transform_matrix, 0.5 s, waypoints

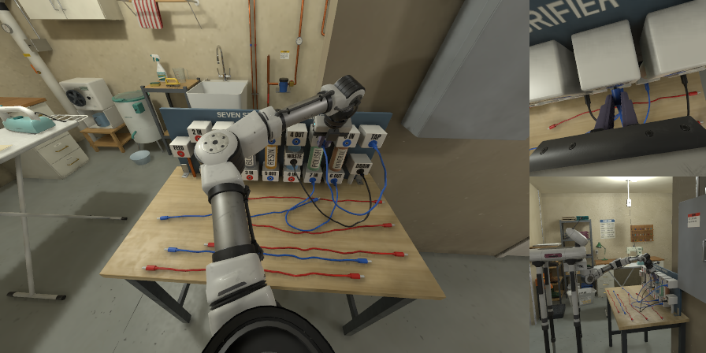R 845 -189 253, 41 0 -91, -1 -100 0, 13. Base. Camera 253 4 588, 76 3 -65, 5 -100 0
matrix: 0.911 -0.010 0.412 0.845 -0.010 -1.000 -0.003 -0.189 0.412 -0.001 -0.911 0.253; gripper: 0.013
base: 0.000 0.000 0.000

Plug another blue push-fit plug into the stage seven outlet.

matrix: 0.888 -0.009 0.460 0.863 -0.008 -1.000 -0.005 -0.185 0.460 0.001 -0.888 0.250; gripper: 0.000
